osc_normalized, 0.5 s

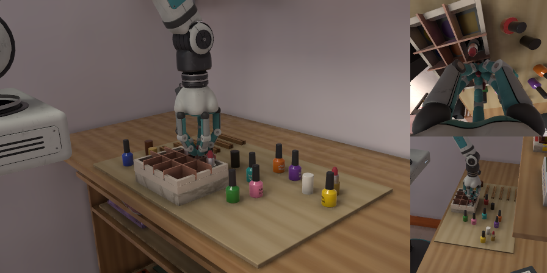R 494 19 954, -1 0 -100, 41 -91 -1, 8, tips 0 -13 146, 12 -4 145, 7 10 146, -7 10 146, -12 -4 146. Base. Camera -30 -738 1270, 56 78 -30, 80 -59 -5

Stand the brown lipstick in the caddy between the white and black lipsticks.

[-0.003, -0.003, -0.010, 0.000, 0.000, 0.000, 0.84, 0.000, -0.042, 0.017, 0.035, -0.011, 0.012, 0.036, 0.040, 0.021, -0.023, 0.035, 0.019, -0.048, -0.015, 0.017, 0.000, 0.000, 0.000]
